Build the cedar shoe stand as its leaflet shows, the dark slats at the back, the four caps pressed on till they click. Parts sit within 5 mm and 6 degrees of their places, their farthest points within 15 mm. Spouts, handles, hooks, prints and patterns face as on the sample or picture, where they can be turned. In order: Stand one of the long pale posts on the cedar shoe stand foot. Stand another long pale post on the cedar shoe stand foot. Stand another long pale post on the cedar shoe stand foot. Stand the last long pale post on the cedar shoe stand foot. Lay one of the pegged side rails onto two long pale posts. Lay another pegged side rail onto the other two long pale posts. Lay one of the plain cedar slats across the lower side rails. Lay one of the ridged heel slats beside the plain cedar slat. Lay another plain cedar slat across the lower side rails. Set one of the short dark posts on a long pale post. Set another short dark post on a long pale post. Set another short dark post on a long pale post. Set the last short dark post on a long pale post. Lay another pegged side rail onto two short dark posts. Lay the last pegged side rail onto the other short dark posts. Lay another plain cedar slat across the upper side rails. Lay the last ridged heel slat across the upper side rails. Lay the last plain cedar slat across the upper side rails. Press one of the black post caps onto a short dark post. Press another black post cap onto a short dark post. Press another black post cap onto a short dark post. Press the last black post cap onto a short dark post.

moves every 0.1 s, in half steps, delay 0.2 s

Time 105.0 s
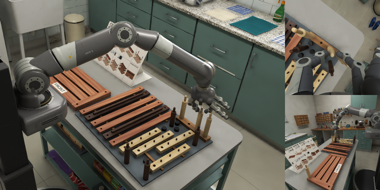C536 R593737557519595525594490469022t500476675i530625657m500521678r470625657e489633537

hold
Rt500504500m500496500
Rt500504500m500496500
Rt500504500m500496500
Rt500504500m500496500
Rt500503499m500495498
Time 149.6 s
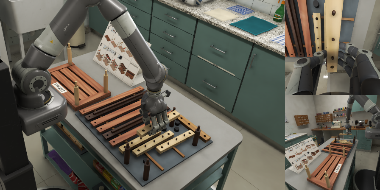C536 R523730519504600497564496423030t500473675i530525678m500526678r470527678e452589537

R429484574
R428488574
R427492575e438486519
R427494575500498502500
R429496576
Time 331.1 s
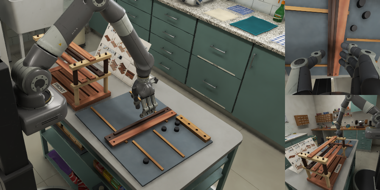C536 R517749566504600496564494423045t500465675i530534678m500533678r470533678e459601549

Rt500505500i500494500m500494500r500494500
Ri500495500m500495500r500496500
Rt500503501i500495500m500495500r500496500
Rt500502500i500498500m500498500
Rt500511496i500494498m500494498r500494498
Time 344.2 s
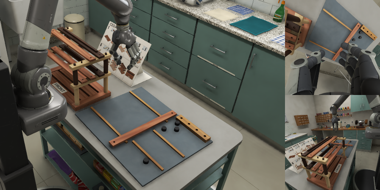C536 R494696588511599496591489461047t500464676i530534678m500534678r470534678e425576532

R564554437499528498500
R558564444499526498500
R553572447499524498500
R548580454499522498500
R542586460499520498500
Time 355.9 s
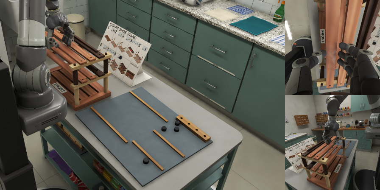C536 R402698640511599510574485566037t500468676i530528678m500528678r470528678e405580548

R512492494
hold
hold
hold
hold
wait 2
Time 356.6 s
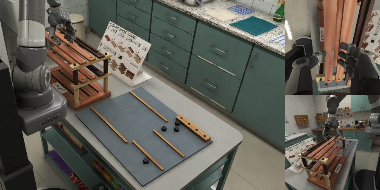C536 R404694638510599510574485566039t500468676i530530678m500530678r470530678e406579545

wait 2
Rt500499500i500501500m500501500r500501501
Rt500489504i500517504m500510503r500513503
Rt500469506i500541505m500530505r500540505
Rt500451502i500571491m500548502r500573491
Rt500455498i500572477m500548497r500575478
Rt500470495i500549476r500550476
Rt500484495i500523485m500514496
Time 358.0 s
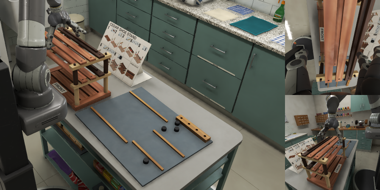C536 R404694638510599510574485566152t500408676i530623658m500590678r470623659e406579545

R535468481501506502500t500509499m500490499
R563474465503508505500t500507499m500490499
R585488454503510507500t500507499m500489499
R594502450503514507500t500507500m500488500
R594510450504514507500t500507500m500487500
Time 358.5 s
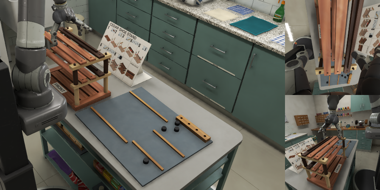C536 R414688633509599511577486562125t500423676i530624657m500571678r470625657e407576538

R594512450504514507500t500507500m500487500
R594512448503514505500t500508500m500488500
R596512448503512505500t500509500m500488500
R594512448505512505500t500509500m500488500
R594512448505514505500t500510500m500488500
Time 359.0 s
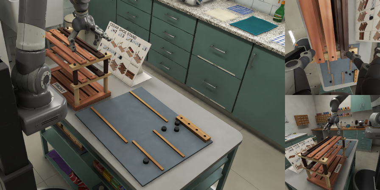C536 R440691619504599514585489551096t500433676i530624657m500552678r470625657e413572528

R594512448503514505500t500510500m500488500
R596512450503514505500t500510500m500488500
R594514450505514505500t500509500m500489500
R594514448505514505500t500511500m500495500
R594514448505512503500t500512500m500496500
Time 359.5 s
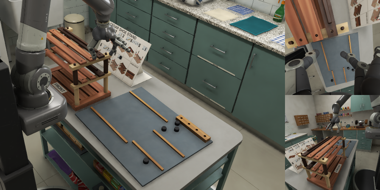C536 R466694604501598518592492539064t500447676i530624657m500534678r470625657e418572523

R594514448505512503500t500512500
R592516449505514503500t500512499
R594520450505514503500t500501500m500499500
R592526449505512503500t500506498i500497502m500490497r500498501
R592528449507512504500t500504500i500501500m500500501r500500499
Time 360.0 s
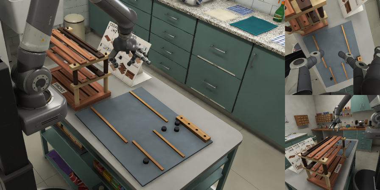C536 R495699589499597524596495526042t500463676i530624657m500528678r470625657e431575524

R590534449507512504500t500505500m500502501r500501499
R587538450505512503500t500504500m500505501
R587544454505512503500i500499501m500496499r500500501
R582550455506512501500t500502500i500500501m500501500r500500501
R578558456506512501500
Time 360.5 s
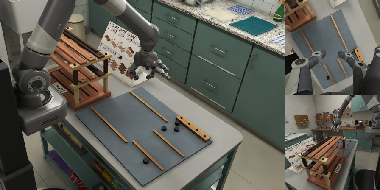C536 R518708576497596529599498516037t500467675i530625657m500528678r470625656e445580526

R573564459506512501500
R568574464506510501500
R561580467504508499500
R552588469504508499500
R545592475504508499500
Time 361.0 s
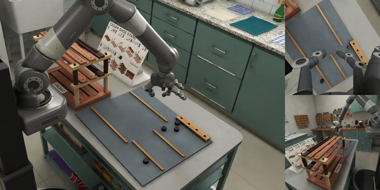C536 R538726565498594534600500506036t500469675i530624658m500528678r470624657e465593525

R535598481
R525600487502504499500
R516596493
R509584496
R502562500
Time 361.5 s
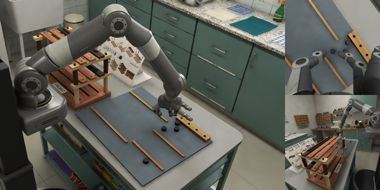C536 R548752559499593537600501501036t500469675i530624658m500528678r470624657e483612522

R500540502
R500518500
R500504500500502500500
Re498500508
hold
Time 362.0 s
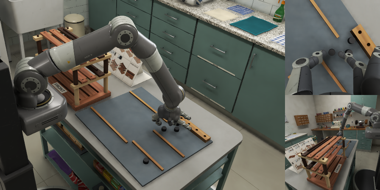C536 R550765559500593537600500501036t500469675i530624658m500528678r470624657e490623521

hold
R500514500
R498530500
R498536500
R500530500
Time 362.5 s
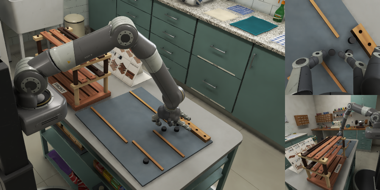C536 R549767559500593537600500500036t500469675i530624658m500528678r470624657e490624522

R500518500
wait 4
Rt500501501
hold
hold
Rt500504500m500497500
Rt500506500m500495500
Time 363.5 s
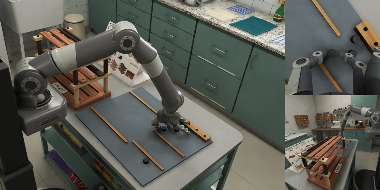C536 R549772559499593537600500500036t500469676i530624658m500528678r470624657e492628522

hold
Rt500506499m500495500
Rt500507499m500495500
Rm500495500
Rt500501500m500499500
Rt500505498i500499500m500492497r500498502
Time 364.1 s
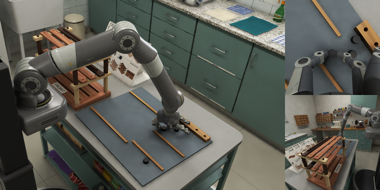C536 R549772559499593537600501500024t500474676i530624658m500522678r470624657e492628522

Rt500511496i500496503m500483493r500493506
Rt500516494i500493506m500477490r500493506
R500500500i500493505r500492506
R500488500t500516494i500494504r500492506
R500472500t500511496i500495504m500485494r500492506
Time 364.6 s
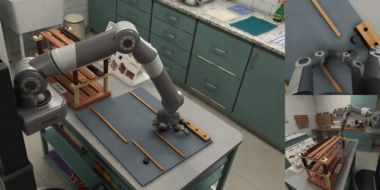C536 R549772559499593537600501500020t500476676i530616664m500519677r470619662e492628522

R498446501t500507498i500492505m500491497r500492505
R495426503r500492505
R492410508m500489497r500492505
R485404513500500500500t500509497i500495502m500487495r500492505
R479402520t500511496i500495502m500484494r500493504
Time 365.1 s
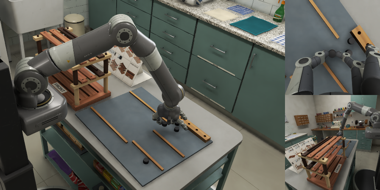C536 R549761559500593537600500500021t500476676i530606671m500520677r470607670e488620522

R472404524500502502500t500512496i500495502m500482493r500496502
R466408533500504502500t500514495i500494503m500480492
R460414540t500515495m500478491r500498500
R455420545500504500500r500498501
R448426547r500497501
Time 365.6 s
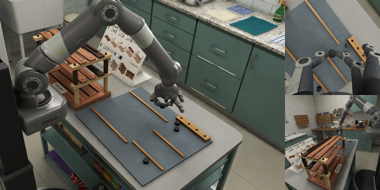C536 R541732566501593537600500498020t500477675i530597675m500520677r470598675e470597525

R443432552500504502500
R440438556500506502500
R437446559500506502500
R434452563500504502500
R432456564500504500500
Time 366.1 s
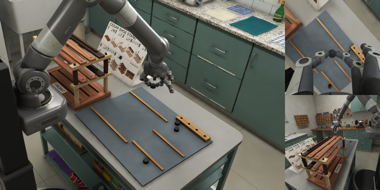C536 R528714579503593537600499493019t500477675i530595676m500520677r470595676e454586528

R429462566500506500500
R427466565500506502500
R429470568500506502500
R429474568500506500500
R426478569500506500500
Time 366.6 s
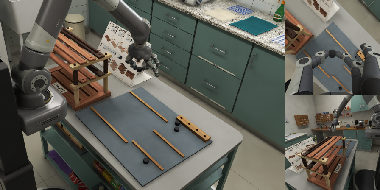C536 R507702599505593537599500487019t500477675i530595676m500520677r470595676e435578530

R425480569500506500500
R426484569500506500500
R426486571502506500500
R424488571502506500500
R425490569500508500500
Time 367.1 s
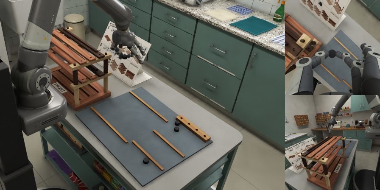C536 R488697616507593536598500481019t500477675i530595676m500520677r470595676e426576533

R425492569500508500500
R424494571500506500500
R426492571500506500500
R424494571502506500500
R425494569502506500500
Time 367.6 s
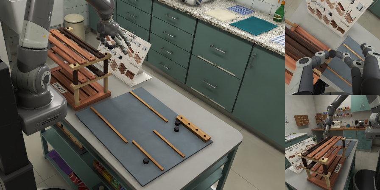C536 R465694638510593536597500474019t500477675i530595676m500520677r470595676e416578541

R425494569500506500500
R424494571500508500500e456520541
R424494571502508500500e453524543
R424492571502506500500e458526541
R426492569500506500500e459528542
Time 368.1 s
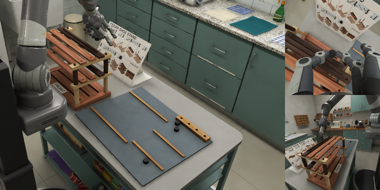C536 R444692658512593535595500467019t500477675i530595676m500520677r470595676e405583552

R425494569500506500500e461532542
R425496569502506499500
R425494569502506499500t500512496i500499500m500479492
R425492569502506500500t500511496m500481492r500499500
R426494571500506500500t500509497m500484494
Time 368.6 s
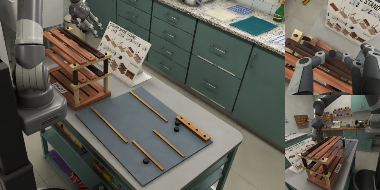C536 R425691675514593534592500462019t500477675i530595676m500520677r470595676e396590562

R426496571500508500500t500506498m500490496
R425500569502506500500t500507498m500488496
R432510562502506500500t500509497m500485495r500501500
R442520554t500511496m500483493
R465528535502502500500t500512495i500501500m500481492
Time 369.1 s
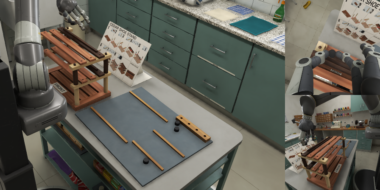C536 R402690696517593533590500455020t500476676i530594676m500520678r470593676e385610578

R486528515t500514495m500479491
R500514502t500513496m500480492
R502504499t500508497i500499500m500487495r500499500
Rt500506499m500490497
Rt500506498
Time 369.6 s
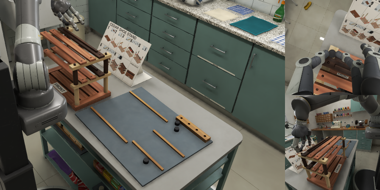C536 R396696703517593533589500454019t500477675i530595676m500519677r470594676e383617582

Rr500501500
R502502500
R502508500
R502512500
R502512500
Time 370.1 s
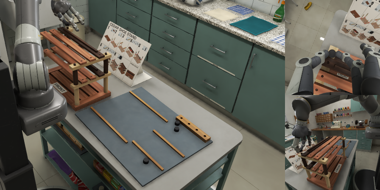C536 R396696703517593533589500454020t500476676i530594676m500520678r470595676e383617582

R502510500500502500500
R502510499
R500510498500500500500
R500508500
R500504500
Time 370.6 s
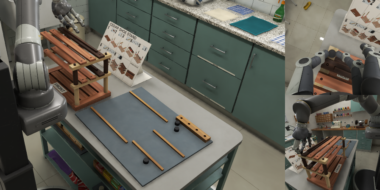C536 R397699703518593533588500453020t500476676i530594676m500520678r470595676e383618583

hold
hold
hold
hold
R502506500t500508497i500502499m500487495r500501499
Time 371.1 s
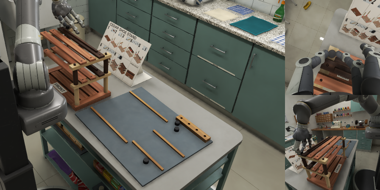C536 R396701703517593533588500453020t500476676i530594676m500520678r470595676e383618583

R502512500t500513495i500504499m500479491r500503499
R502514500t500515495i500502499m500476490r500502499
R502514500t500517494m500474489r500500499
R500520500t500520492i500498501m500470486r500498500
R500526500t500523490m500465482
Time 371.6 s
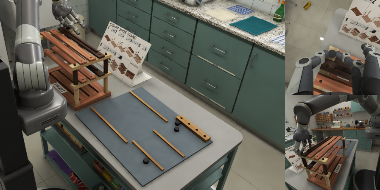C536 R397702703517593533588500453019t500477675i530596675m500519677r470597675e383619583

R500530500t500526488m500461479r500500501
R500536500t500529486m500457476r500500501
R502540500t500532484m500453472
R502544499
Rr500499500
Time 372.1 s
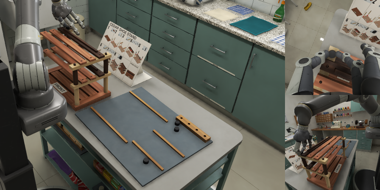C536 R396702703518592535589501453018t500478675i530595676m500519677r470596676e383619583

hold
hold
R502522500498500500500t500517494m500474489
R500504498t500500501m500499500
R500502500500500500500t500499500m500501500
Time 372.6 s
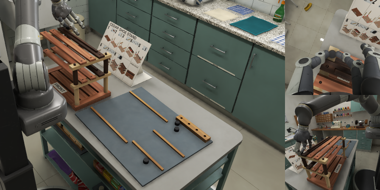C536 R396702703518592535589501454018t500478675i530595676m500519676r470594676e382619583

R502500500t500498500m500502500
R502488499t500497499m500502500
R504472499t500495499i500508496m500505500r500509496
R517458488498494500500t500495500i500517491m500506500r500519489
R535454471498484501500i500519489m500505501r500520488
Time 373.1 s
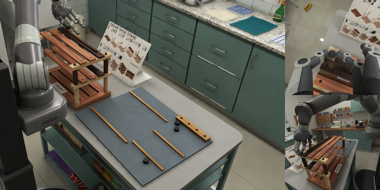C536 R397699703518592535589501454027t500473675i530597676m500523677r470596675e382616582

R560468454495474503500t500498501i500516489r500518488
R579486442495468503500i500512491r500513491
R586500438495466503500i500509492r500508494
R584504437493466503500i500506495r500504496
R582506437494466501500i500503497
